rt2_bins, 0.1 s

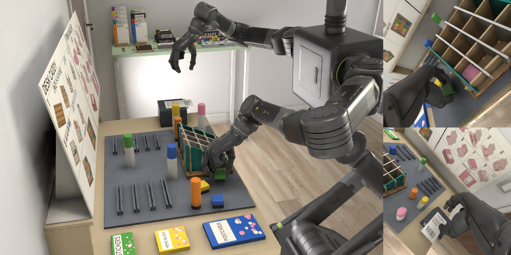R 453 -303 240, -1 0 -100, 96 26 -1, 40, tips 15 19 124, 24 74 126, 6 74 125, -10 40 66, -22 39 60. L 432 155 45, 3 18 -98, -99 16 0, 27, tips 14 -26 124, 23 -69 125, 6 -69 125, -10 -42 57, -22 -41 52. Base. Camera 693 1106 676, -17 -88 -44, -98 19 -2

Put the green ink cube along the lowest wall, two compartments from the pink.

0 128 128 128 128 128 128 147 128 128 128 128 128 128 128 128 128 128 128 128 128 128 128 128 128 138 128 128 119 221 128 128 128 128 128 128 128 128 128 128 128 128 128 128 128 128 128 128
